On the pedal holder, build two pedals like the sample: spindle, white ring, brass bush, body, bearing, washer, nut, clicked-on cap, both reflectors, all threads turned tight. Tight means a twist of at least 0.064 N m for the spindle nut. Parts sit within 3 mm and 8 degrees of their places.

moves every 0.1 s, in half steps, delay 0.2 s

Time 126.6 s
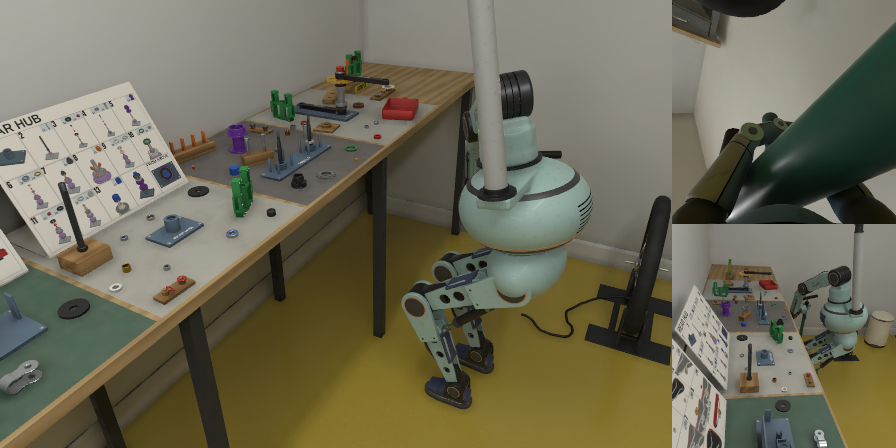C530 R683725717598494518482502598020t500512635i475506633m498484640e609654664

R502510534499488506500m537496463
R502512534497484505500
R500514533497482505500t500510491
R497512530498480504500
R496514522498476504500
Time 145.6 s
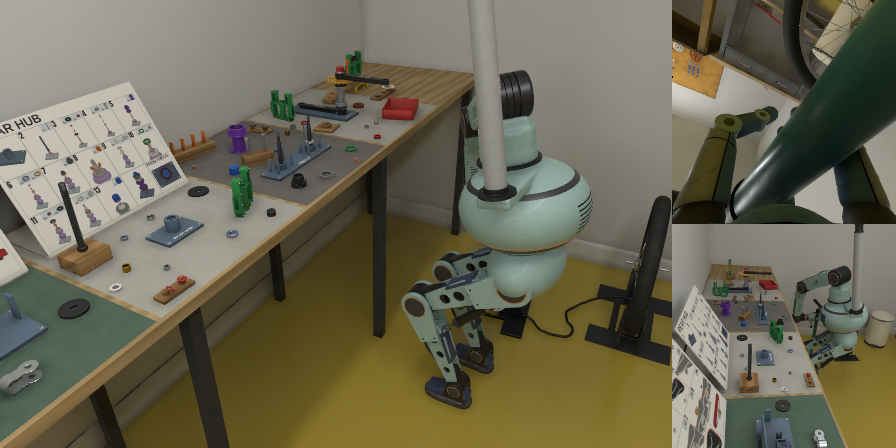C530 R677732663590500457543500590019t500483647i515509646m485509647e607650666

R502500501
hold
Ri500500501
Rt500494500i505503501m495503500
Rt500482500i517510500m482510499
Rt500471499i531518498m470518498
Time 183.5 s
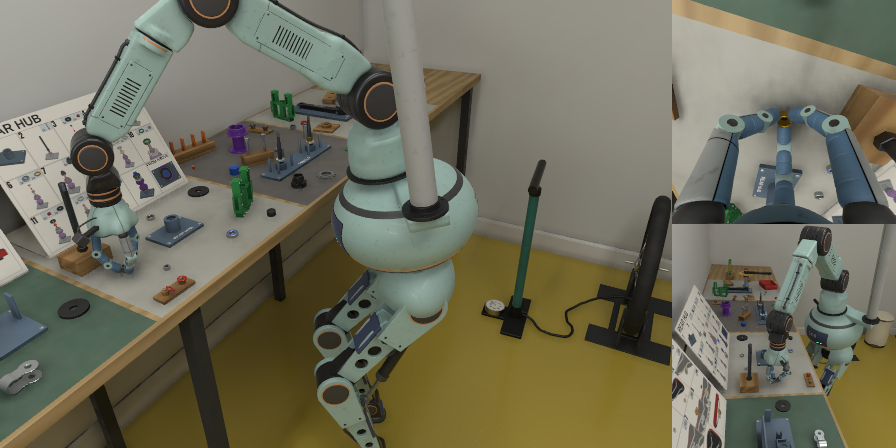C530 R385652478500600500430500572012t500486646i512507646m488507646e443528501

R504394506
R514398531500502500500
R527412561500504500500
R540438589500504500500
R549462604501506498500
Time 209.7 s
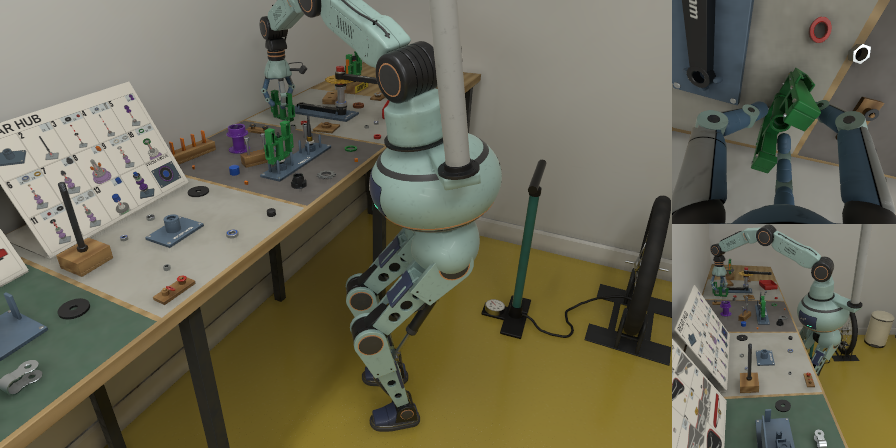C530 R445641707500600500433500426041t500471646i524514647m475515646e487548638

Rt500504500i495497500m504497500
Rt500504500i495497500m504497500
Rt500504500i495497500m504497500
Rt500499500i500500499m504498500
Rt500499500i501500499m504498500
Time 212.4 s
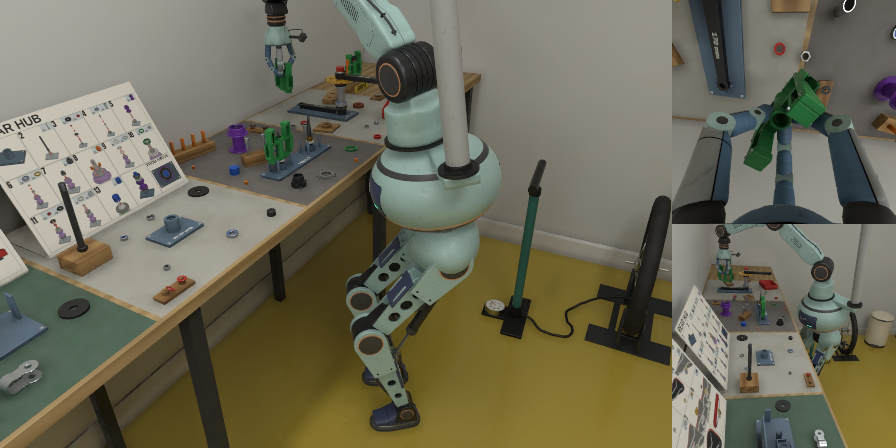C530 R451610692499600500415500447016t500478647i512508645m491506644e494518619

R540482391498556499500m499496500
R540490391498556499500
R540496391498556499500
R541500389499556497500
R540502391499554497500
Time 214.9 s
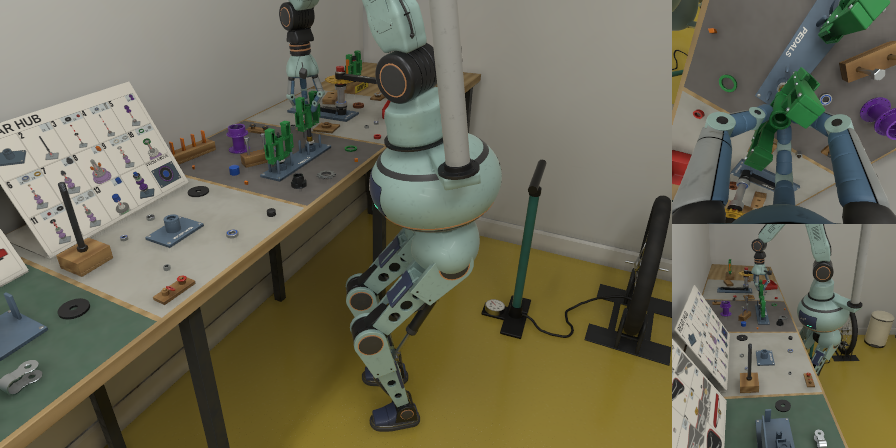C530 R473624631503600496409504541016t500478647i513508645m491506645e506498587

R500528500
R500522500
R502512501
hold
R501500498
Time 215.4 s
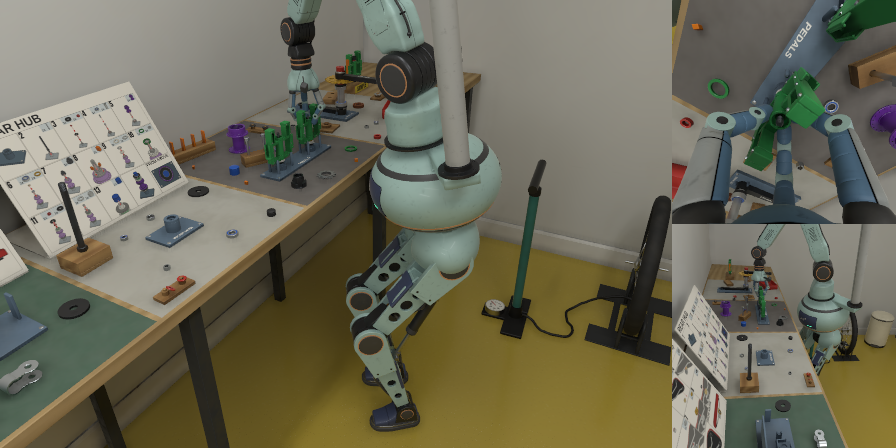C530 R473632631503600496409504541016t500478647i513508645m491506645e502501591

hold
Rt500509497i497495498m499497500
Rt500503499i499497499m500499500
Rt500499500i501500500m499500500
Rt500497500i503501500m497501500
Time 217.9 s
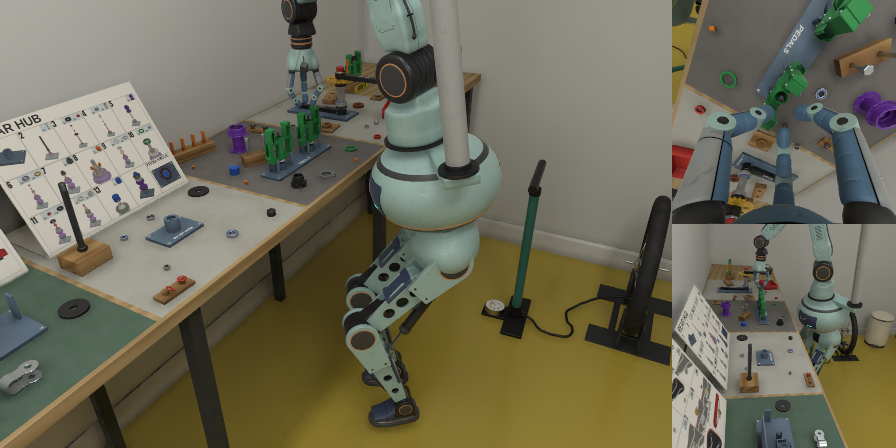C530 R473617630500600500409500541023t500480646i517510646m484509647e512495581

Rt500504500i496497500m505497500 B509512500
Rt500504500i496498500m504497500 B512517500
Rt500504500i496498500m505497500 B515522500
Rt500504500i496498500m505497500 B518526500
Rt500504500i496497500m505497500 B521530500
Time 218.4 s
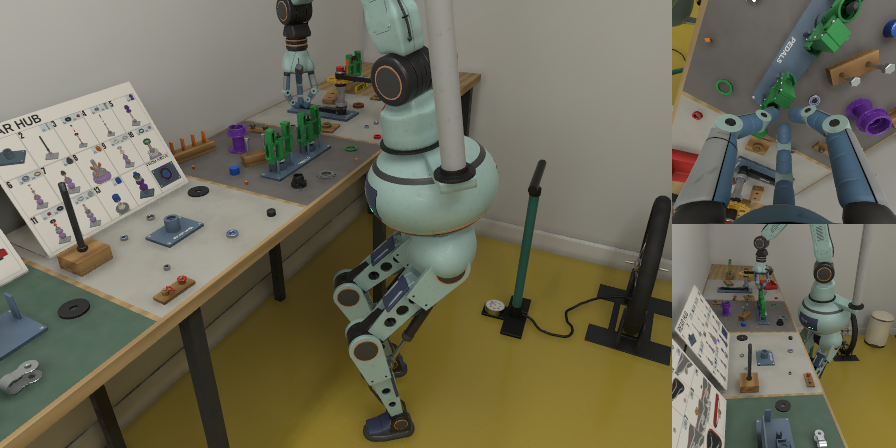C530 R468617623500600499409500541010t500486646i512507647m490506647e507495574

Rt500504500i496497500m505497499 B523533500
Rt500504500i496497500 B524534500
Rt500504501i495498500 B525535500
Rt500505500i495498499 B526536500
Rt500502499i496498498m504498498 B526537500
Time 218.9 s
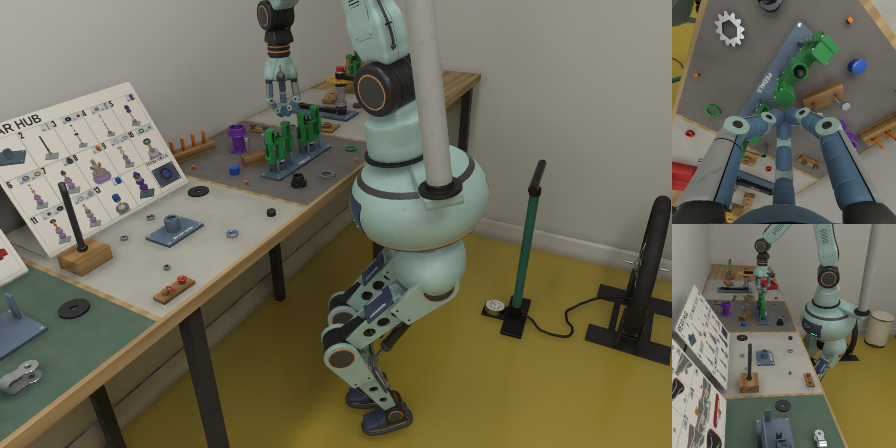C530 R457617604500600500409500541000t500491647i508504648m494503647e496495555

Rt500505497i493496496m507496496 B525535500
Ri493496496 B523533501
B522531501
Rm507496497 B520528500
B517525500
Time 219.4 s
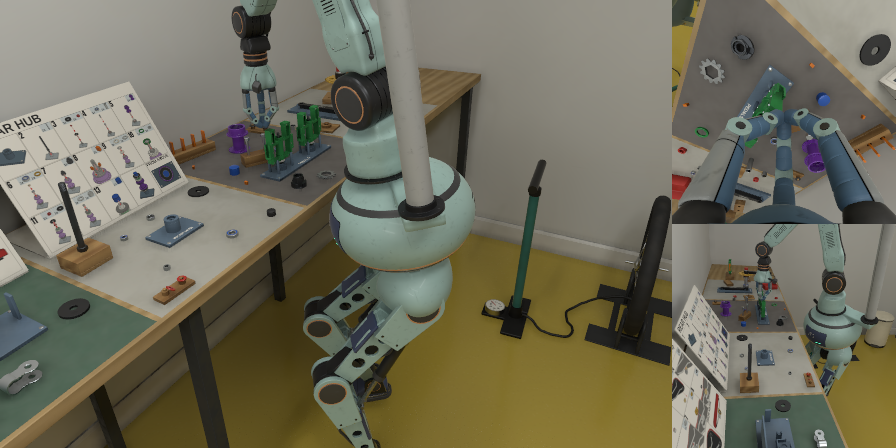C530 R445617584500600500409500541000t500492647i507504647m494503647e484495535

B514520500
B511515500
R501500503m506496496 B507510500
B503505500
hold
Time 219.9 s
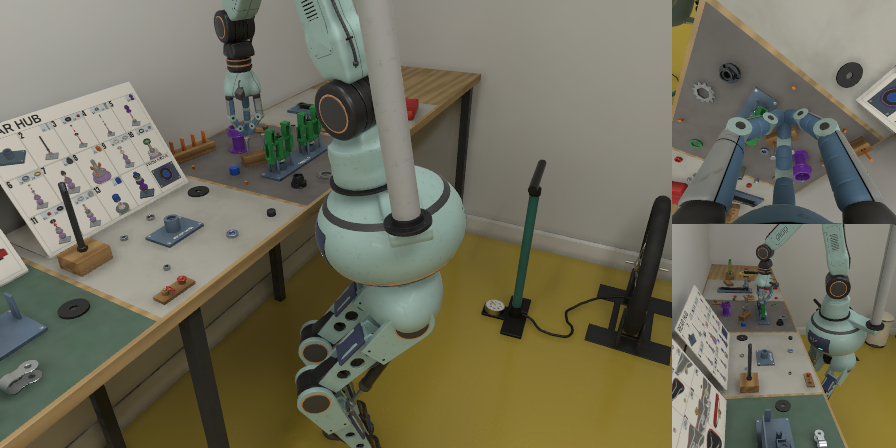C530 R438617574500600500409500541000t500492647i507503647m494503648e478495525

Rt500504498
Ri494496497
hold
hold
hold
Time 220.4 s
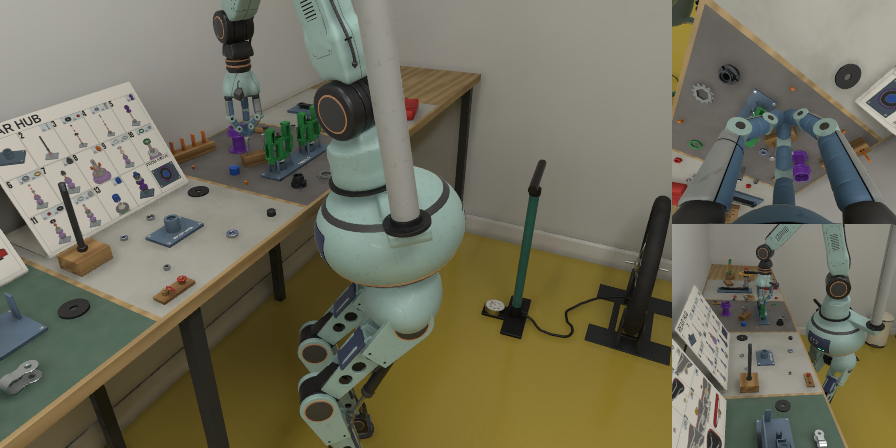C530 R438617574500600500409500541000t500492647i507503648m494503647e478495525

R514484513502516501500
R527468528505534503500
R540466538507546503500
R545474545509552504500
R547484551508558506500m505497497
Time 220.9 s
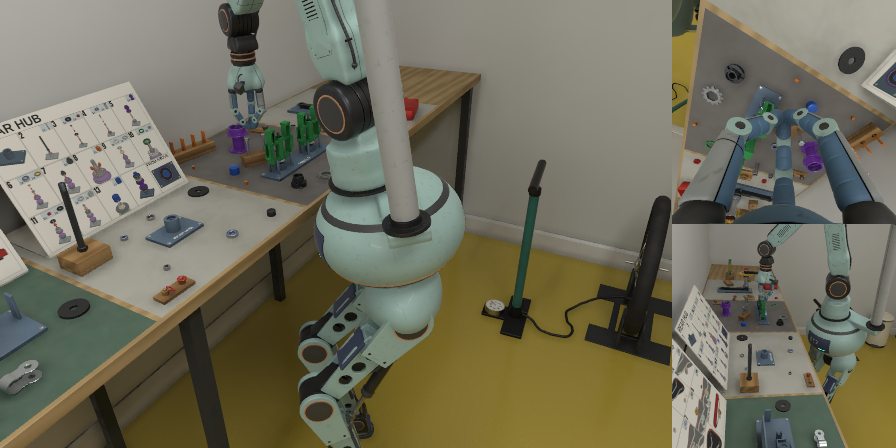C530 R444612579498600503420497559000t500492647i507503648m494503647e482493522

R551490552510564507500t500504498
R553494553509564509500i495497497
R553498553509564509500
R553500553508564510500
R553500553508562512500
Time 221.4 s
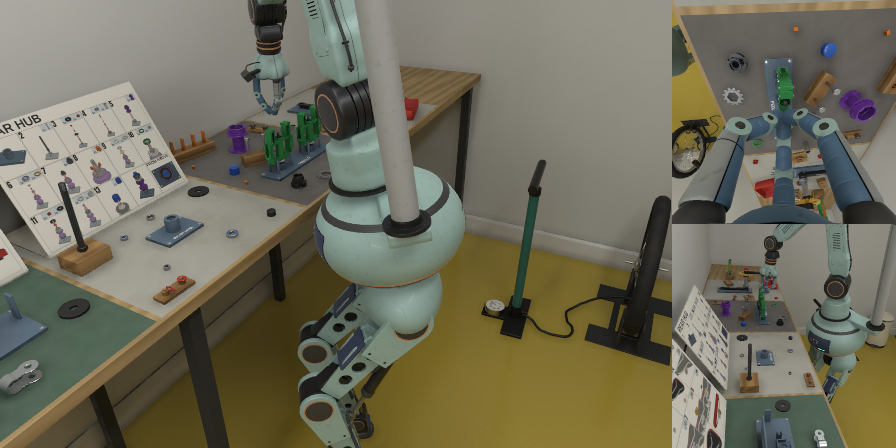C530 R457609593495599513466486593000t500492647i507503648m494503647e485493522

R554500556508564512500
R554502556507564514500
R553504553508562517500
R553506553508562517500
R553508553505562518500t500503498
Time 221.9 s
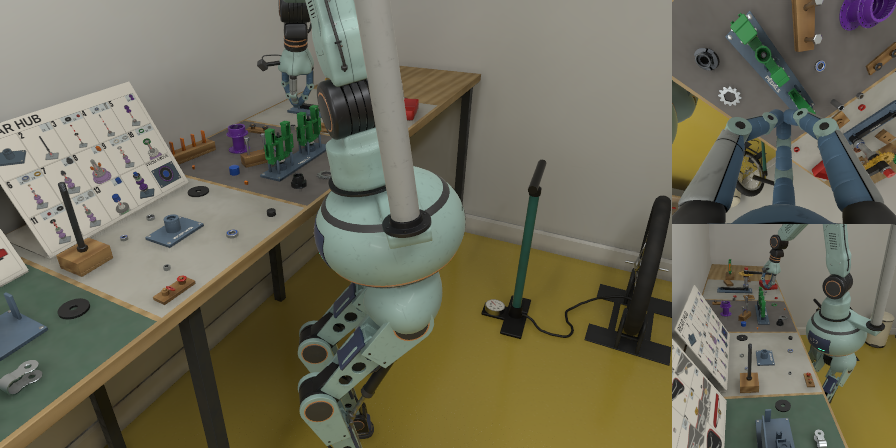C530 R472609608491597523527480594000t500492647i507503648m494503647e486493528

R553510553506562520500
R553512553506562520500
R553514553505560522500i495497497
R552514555504560524500t500504498
R554516556503560526500
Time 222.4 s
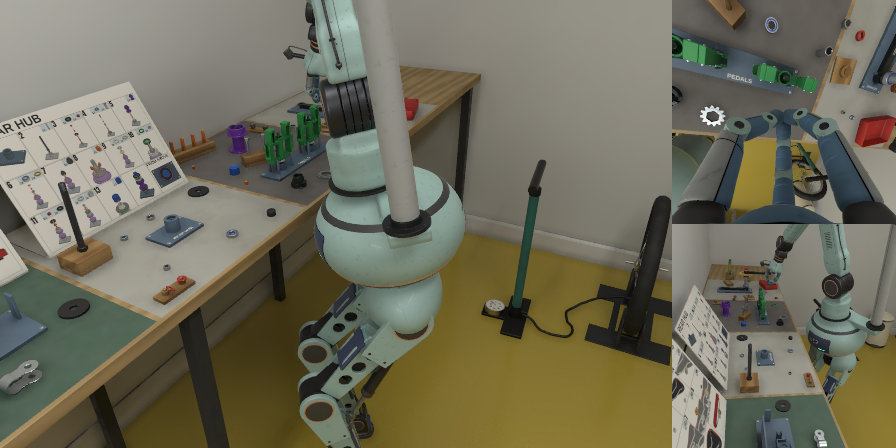C530 R486612623489594532577488563000t500491647i507503647m494503647e489495538

R553514553503560526500
R553514553503558526500
R553514553504558529500
R553516553504558530500
R553514553501556531500
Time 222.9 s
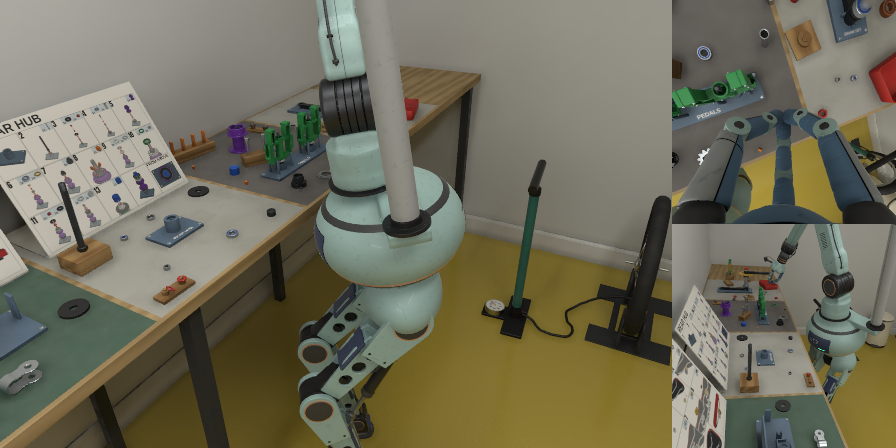C530 R501616638486590542599511511000t500491647i507503647m494503647e495499551

R552514555501556531500i496497497
R552514555502556534500
R553514553502554534500
R553514553501554536500
R553516553501554536500
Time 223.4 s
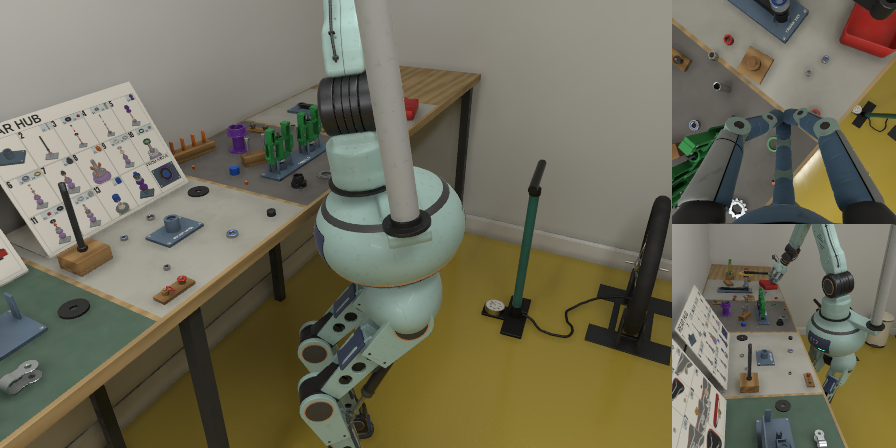C530 R515620653483584551583541461000t500491647i507503647m494503647e504506564

R551522552501552536500
R549528551498548537500m504498497
R544536547499542535500t500503498
R537542539500536529500
R526546525501524518500
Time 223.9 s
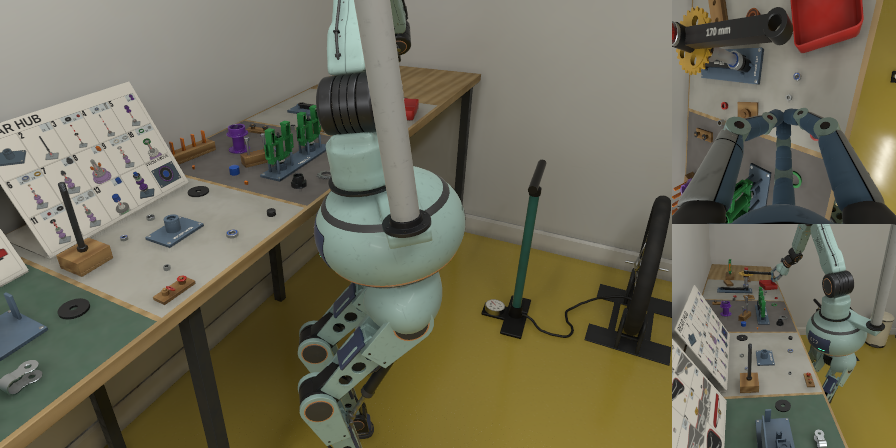C530 R528626667480578559539561432000t500491647i507503647m494503647e514515576

R514542513500514509500
R506526507500506504500
R501508503
hold
hold
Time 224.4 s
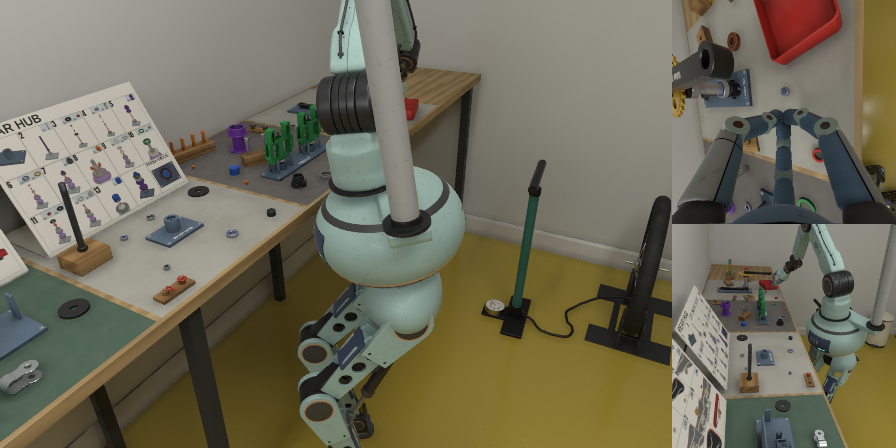C530 R532635671480576561524564427000t500491646i507503647m494503647e518522582

R500486496
R502478492
R502494490
R503518495
R503520499t500504498
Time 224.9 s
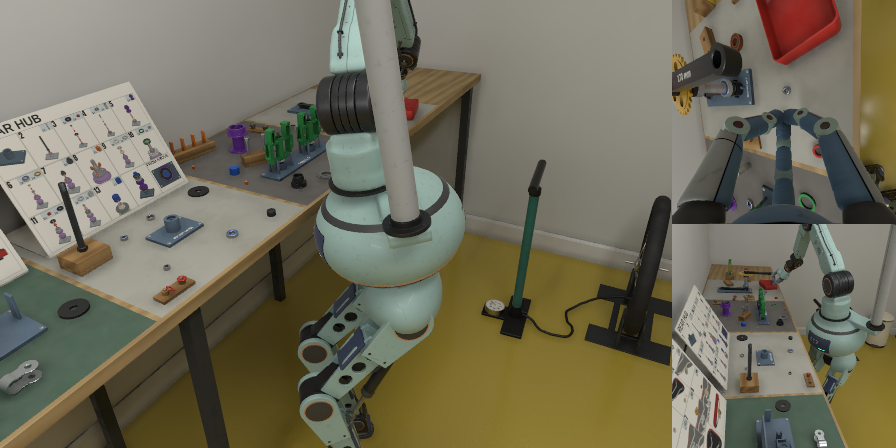C530 R533632669480576561524565428000t500491646i507503647m494503647e518520580

hold
hold
hold
R493514519
R487530538502500501500
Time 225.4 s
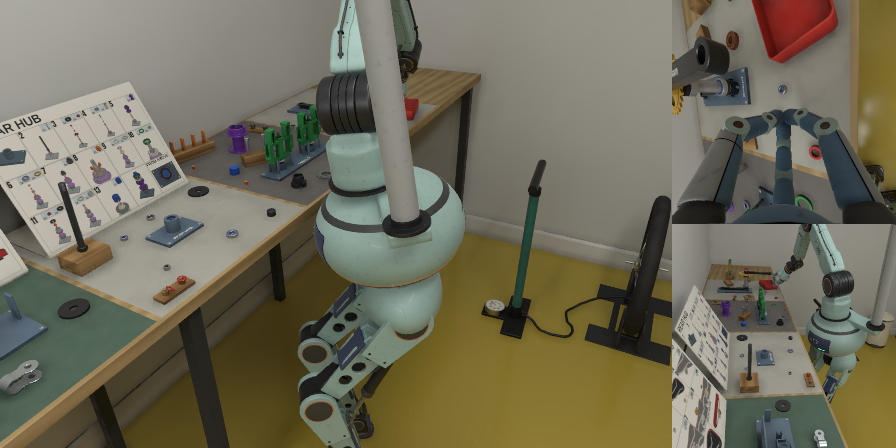C530 R533635669480576561524564428000t500491646i507503647m494503647e518521581

R481540555
R480544561
R479542559
R484538550
R488532530
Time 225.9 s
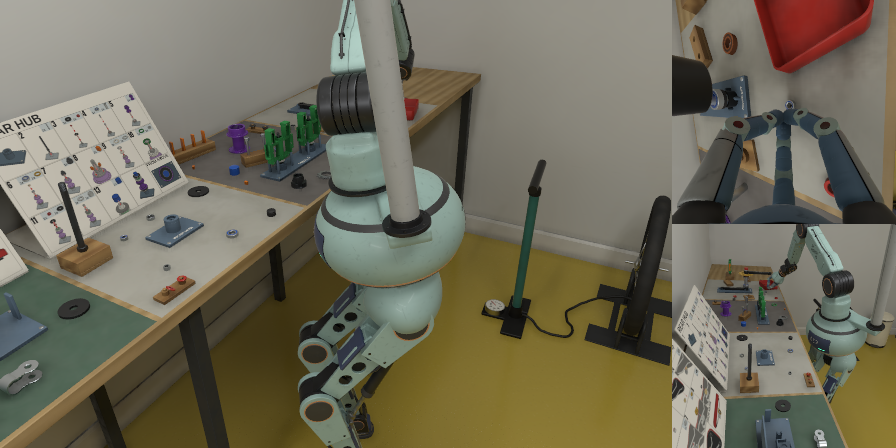C530 R528645683479576561524565428000t500491646i507503647m494503647e517534591

R498528510i495497497
R503516493
R506504483
R506502478
R508502477
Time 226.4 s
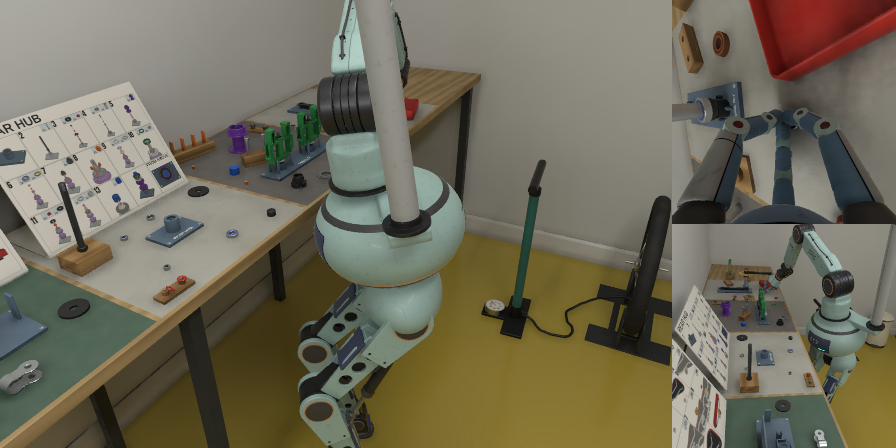C530 R528650685480576562524565428000t500491646i507502647m494502646e517539594

R508502477
R508502477
R508500477
R508500477
R506500478
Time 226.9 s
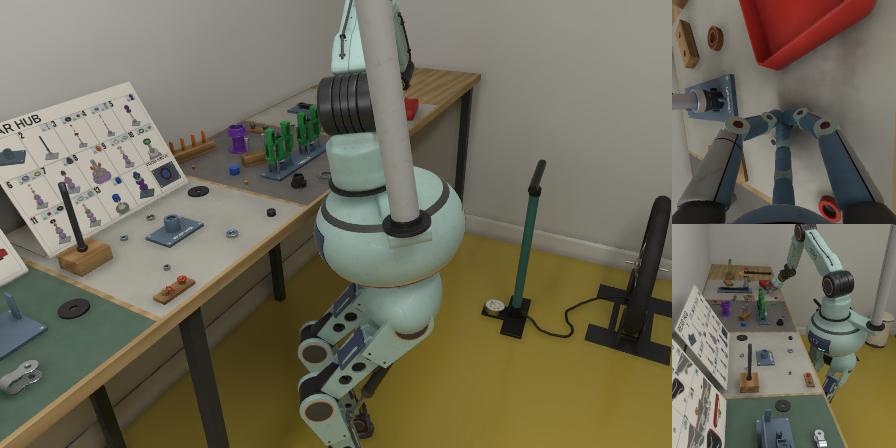C530 R530651679480576562524565428000t500491646i507502647m494502646e518536592

R507500479
R508502477
R508502477t500503499
R506502478
R507498481t500503498
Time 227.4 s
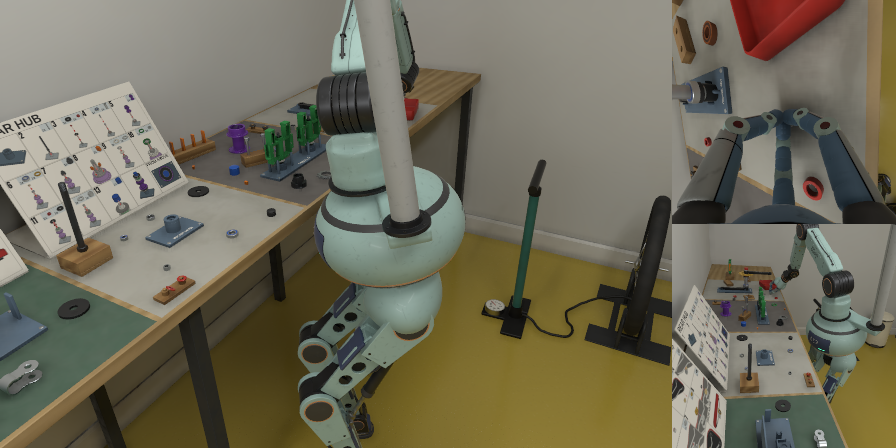C530 R532651673480576562524565428000t500491646i507502647m494502646e520533590

R504488486
R502480496
R500486500
hold
hold
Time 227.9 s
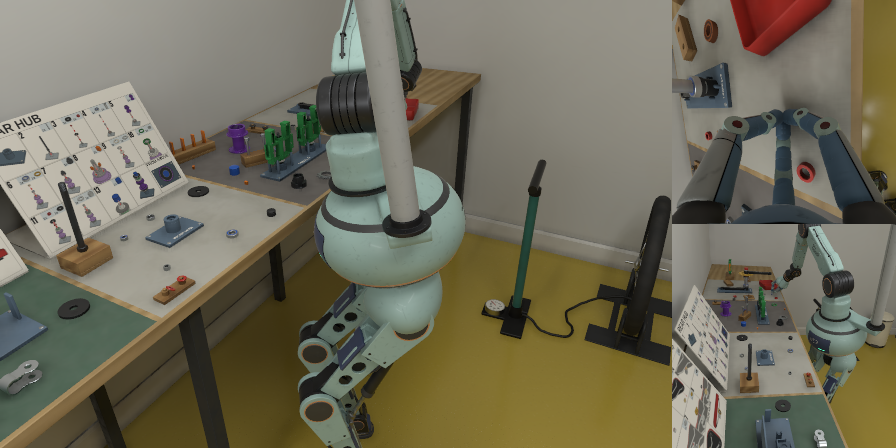C530 R532648670480576562524565428000t500491646i507502647m494503646e520530588

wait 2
R500470500
R500440500i496498498m504499498
R501420498498498499500t500499500i500500499m500501499
R498420499495498497500t500492500i508505500m492506500
R497448501484494492500t500488500i512507500m487509500
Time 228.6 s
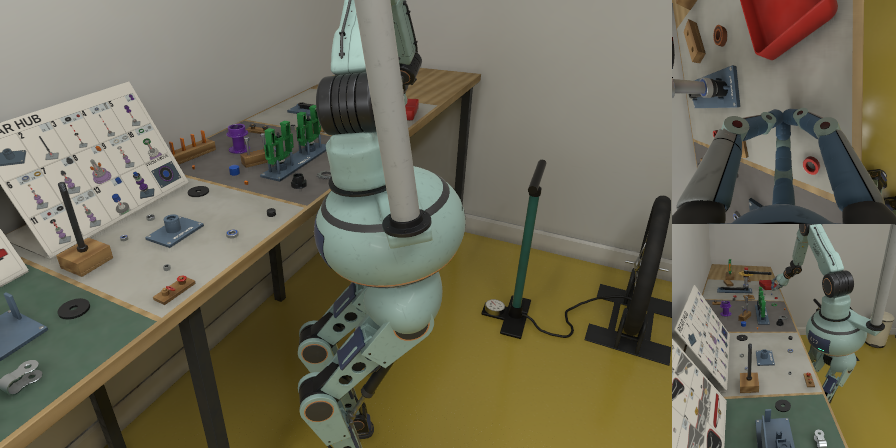C530 R532640670480576562524565428000t500491646i507502647m494503646e519523583

R497482501473490487500t500489500i511507500
R501498503464486483500m492504501
R501502503460484481500t500498500
R502502501458484481500i501501500m499500500
R503504499462486482500
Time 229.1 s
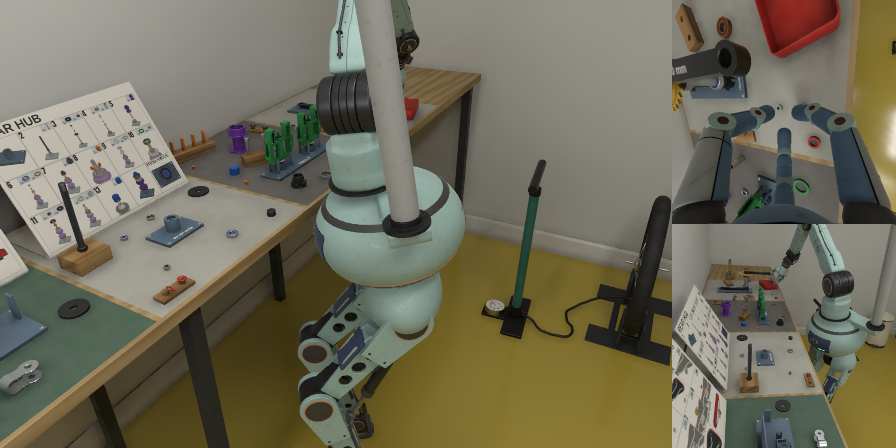C530 R532631670483589542537545419027t500478646i518510646m481511647e515522582

R504514500471490487500m501500500
R502526501484494492500t500501500i499500500
R500522500493498497500m501499500
R501510498
hold
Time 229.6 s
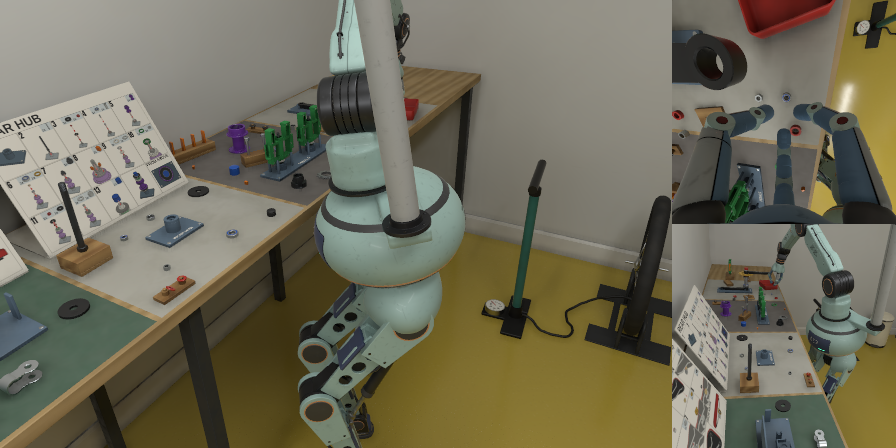C530 R533635669491598516548518414027t500479646i519510646m481511647e514530588

hold
R496524505
R490548507
R490562507
R494564504500498500500
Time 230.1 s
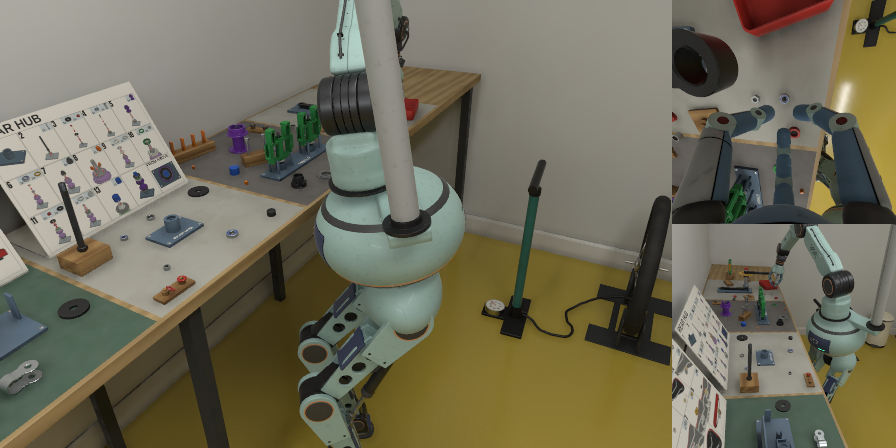C530 R532639670492598516548518414026t500479646i518510646m482510647e514533590

R499552502
R500536500
R500518500
R500506500
hold
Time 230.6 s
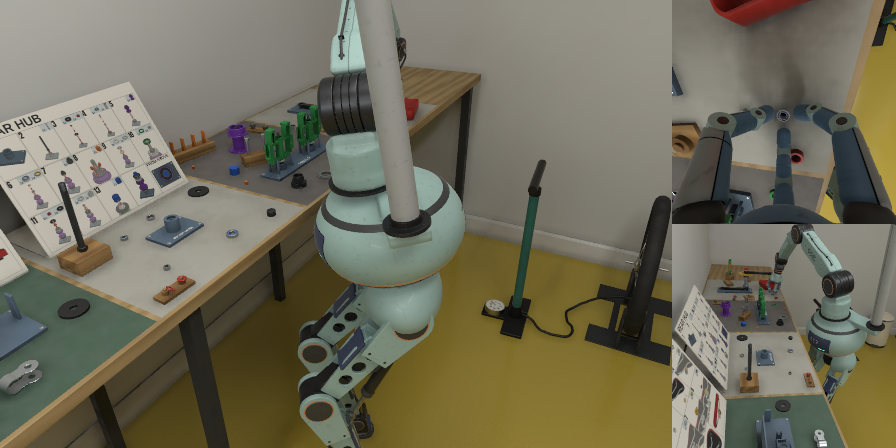C530 R531652671491598515549518415026t500479646i518510646m482510647e515539595

hold
Rt500504500i496498500m504498500
hold
Rm504498500
Rt500504500i496498500m504498500
Ri496498500m504498500
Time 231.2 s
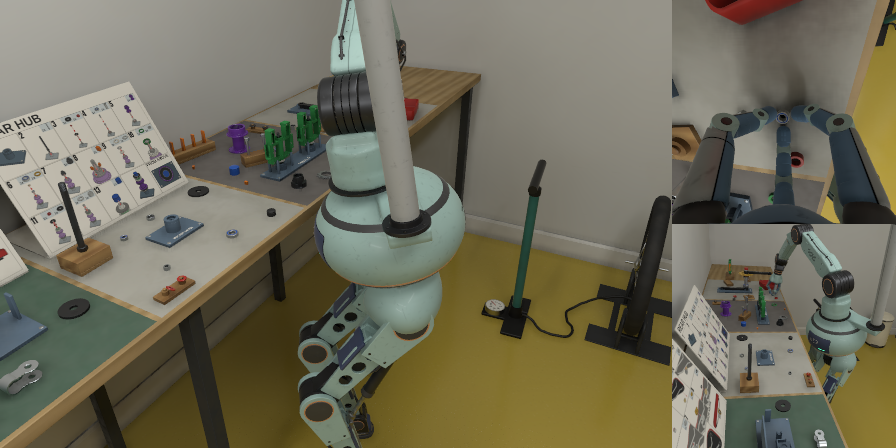C530 R531652671491598516549518415018t500483646i515508646m485508646e515539595

Rt500504500i496498500m504498500
Rt500504500i496498500m505498500
Rt500499500i498499500m501500500
Rt500504498i493496496m508496496
hold
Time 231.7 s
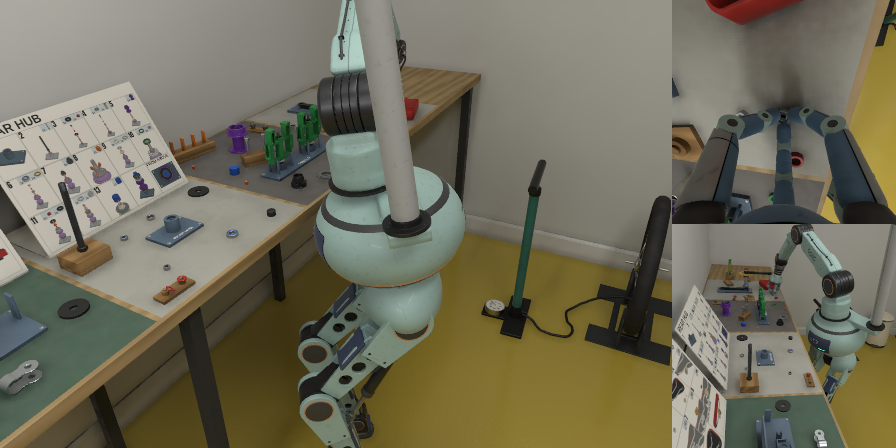C530 R531652671491598516549518415010t500486647i511507647m489506647e515539594

Rt500506498i493496496m507496496
hold
hold
R500500500t500505498i495497498m505497497
R500496500i494496497m507496496
R500492500t500506497i493496496
